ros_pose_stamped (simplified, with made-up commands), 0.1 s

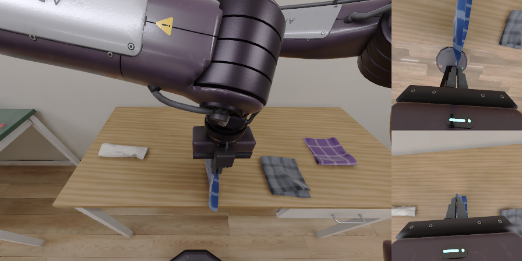R 644 -49 1120, 42 0 -91, 0 -100 0, 2. L 321 -50 1131, 0 0 -100, 1 -100 0, 3. Base. Head 0 45. Camera 138 0 1444, 70 0 -71, 0 -100 0
right_pose: {position: {x: 0.6443, y: -0.0491, z: 1.1203}, orientation: {x: 0.977, y: 0.003, z: 0.214, w: 0.001}}
right_gripper: {position: 0.0024}
left_pose: {position: {x: 0.3211, y: -0.0503, z: 1.1307}, orientation: {x: 1.000, y: 0.005, z: 0.001, w: 0.000}}
left_gripper: {position: 0.0028}
base: {forward: 0.0000, left: 0.0000, turn_left: 0.000}
head: {pan: -0.002, tilt: 0.786}

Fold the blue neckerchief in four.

right_pose: {position: {x: 0.6436, y: -0.0112, z: 1.0875}, orientation: {x: 0.976, y: 0.002, z: 0.217, w: -0.001}}
right_gripper: {position: 0.0037}
left_pose: {position: {x: 0.3195, y: -0.0115, z: 1.0972}, orientation: {x: 1.000, y: 0.003, z: -0.002, w: -0.001}}
left_gripper: {position: 0.0038}
base: {forward: -0.0001, left: 0.0000, turn_left: 0.000}
head: {pan: -0.001, tilt: 0.786}
